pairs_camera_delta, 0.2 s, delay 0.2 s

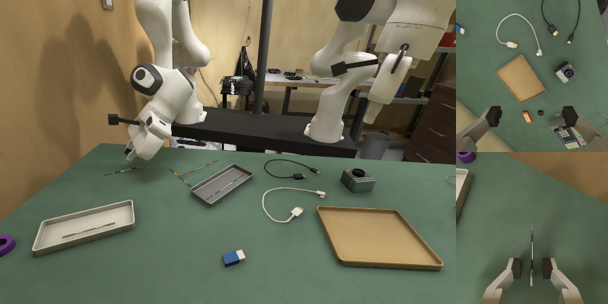R -297 4 667, -62 78 5, -49 -44 76, 26. L 299 -82 459, -16 87 47, 57 -31 76, 80. Camera 396, 3 -87 -49

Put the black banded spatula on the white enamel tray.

R: position x=-6 y=+11 z=+2 | L: position x=+0 y=+0 z=+0
